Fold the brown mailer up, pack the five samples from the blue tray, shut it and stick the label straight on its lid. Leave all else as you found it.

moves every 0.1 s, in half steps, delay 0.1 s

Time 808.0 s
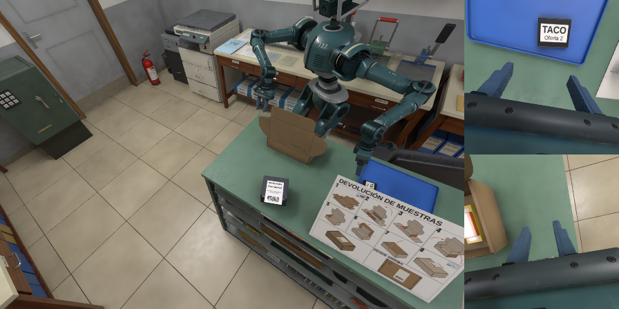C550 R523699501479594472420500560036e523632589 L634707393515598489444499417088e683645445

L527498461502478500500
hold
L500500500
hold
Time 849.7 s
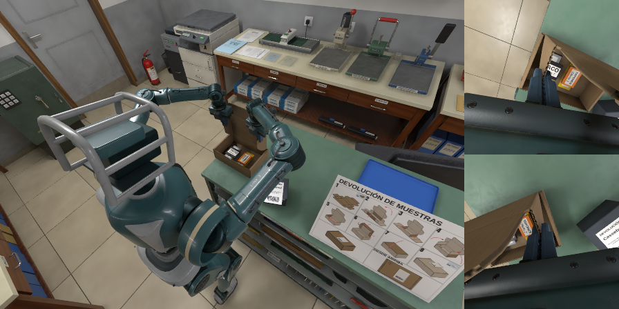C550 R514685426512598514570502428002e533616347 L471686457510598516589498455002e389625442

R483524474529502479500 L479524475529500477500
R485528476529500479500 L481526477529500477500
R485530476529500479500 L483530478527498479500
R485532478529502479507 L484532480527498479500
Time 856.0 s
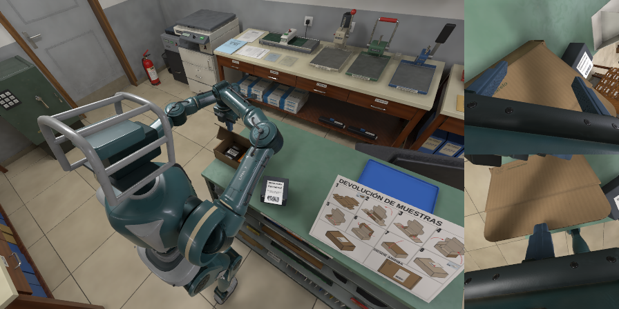C550 R479668426507599510580500439000e517610358 L507688448538580454515445417105e424639432

R470546462522500483500 L497556494
R472550464525500481500 L497570494
R474554467527500479500 L497570494
R476556469527500479500 L497570492
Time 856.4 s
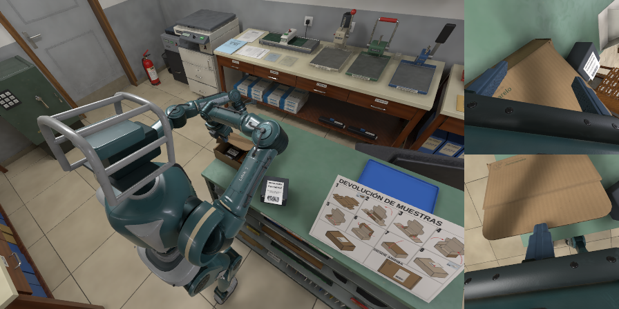C550 R473679418521594528580500439000e517605356 L506701447538580454514445417105e423646432

R479554473525500481500 L495564491e498524500
R488540486522500483500 L493538489e487508506
R496524498520500486500 L490508485
R503514504513500490500 L490498487
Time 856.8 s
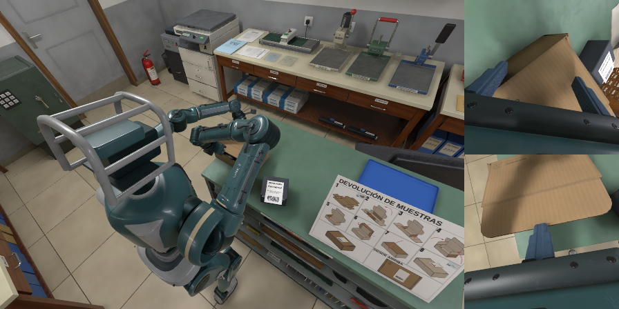C550 R470687414532585542580500440000e510603359 L505710445538580454514446417106e420649434

R509514509509502491500
R511518511509502493500e485502510
R511520511509502493500
R513524512509502493500
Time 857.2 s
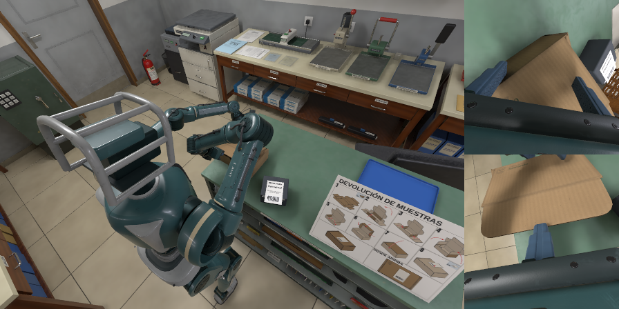C550 R469690413536580549580500440000e506603361 L505709445539580456513447416106e419649435

R513528512507502493500
R514528514507502495500 L495496489
R514528516507502495500
R514526516507500495500
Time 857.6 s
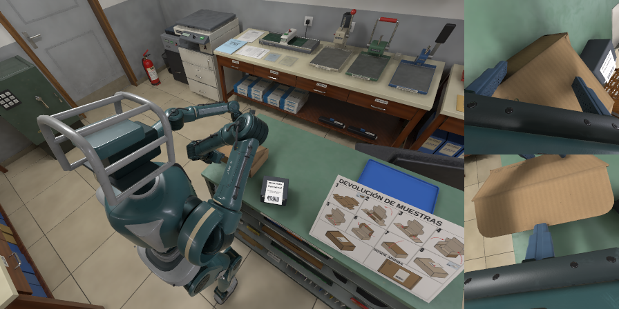C550 R470695414538577551580501440000e504607364 L505709445539580455513447417106e419648435

R514526514507500493500
R516532516507502495500
R518538520504502497500 L497502494
R517536522e517546512 L499504496
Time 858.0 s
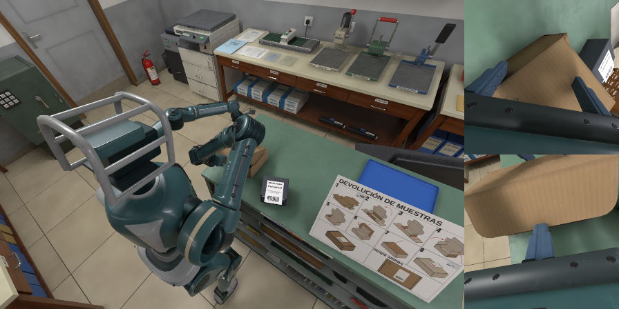C550 R472702417541573555580500440000e502612367 L504709444539580455514446417105e419648435

R516528520498500502500e524540505
R519508523493500505500 L499504496
R523492527491502507500
R525490529
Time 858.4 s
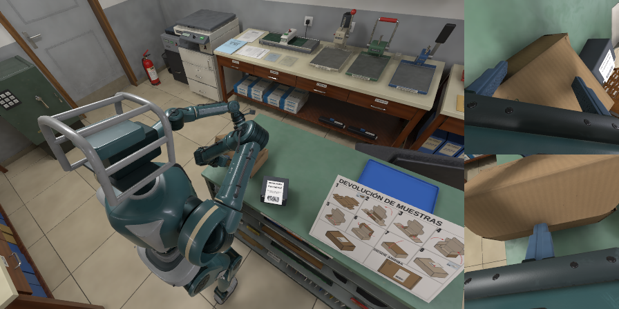C550 R475705421539576552580500440000e507616367 L505709444539580454514446417105e419649435

R525494529498500502500
R518498520 L499504496
hold
hold
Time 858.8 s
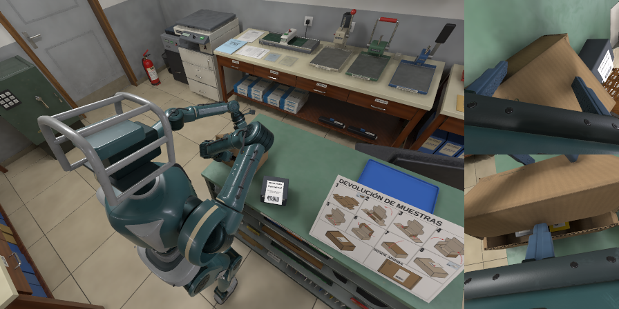C550 R478705425538577551580500440000e509617366 L504709444539580454514445417105e419649435

hold
R502508502 L499512496
R500520500 L499520496
R499522496 L499528496
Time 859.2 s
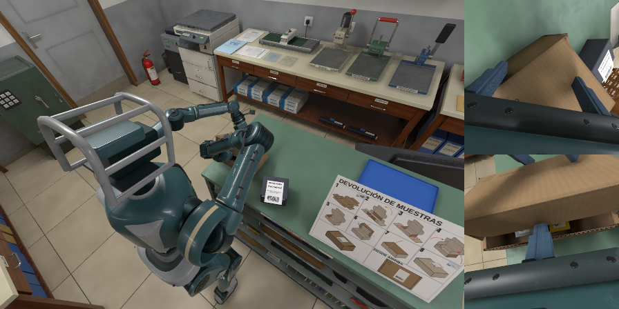C550 R478707425538577551580501440000e509618367 L505710444539580454514446417105e419649434

R495512491 L499530496
R481494475e488488503 L499524496
R469478458e482476500 L499518496
R473468444 L497520496
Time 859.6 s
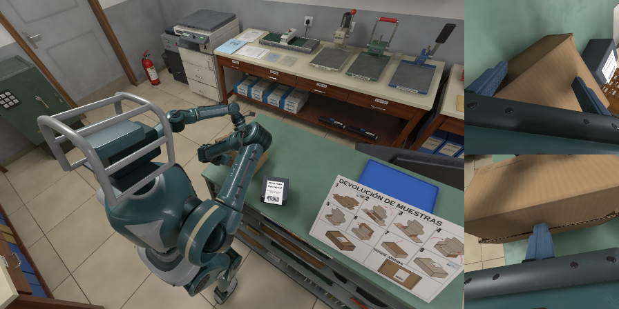C550 R473705418538577551580500440000e507617367 L505713444539579453514445418106e420651434

R485472440 L499528496
R497482461 L498532498
R502494486 L498534498
L498526498
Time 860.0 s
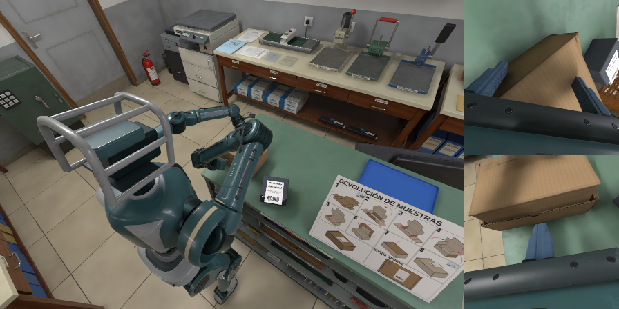C550 R472702411538577552580501440000e508613365 L504716444539579453514445418105e420653433

L498522498
L500520498
L500518498
hold
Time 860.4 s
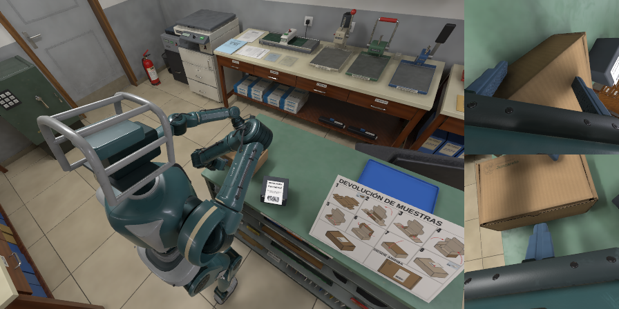C550 R472702411539577551580500440000e508613365 L504719444539580453514445418105e421655432

hold
hold
R525496491499494490500 L503470504
R551492480498486480514e512474481 L507436509
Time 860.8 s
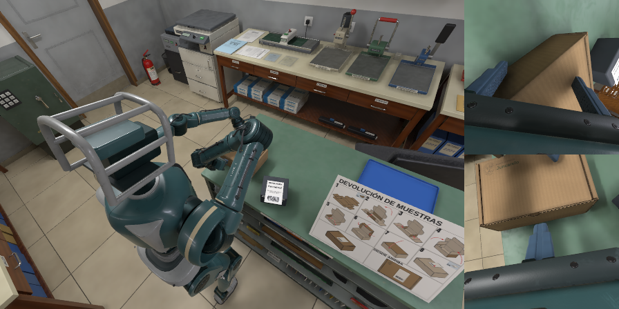C550 R474702410540576552581498441000e509612365 L504717444538580453514445418105e421654432

R559488475499480474507e511468479 L509422511505492505500e497444510
R555488477497478471508e506472483 L503438504509486511491
R553490480498480469500e502476486 L498452504512480516500
R553492480498478469503e500478486 L496462501514476518483
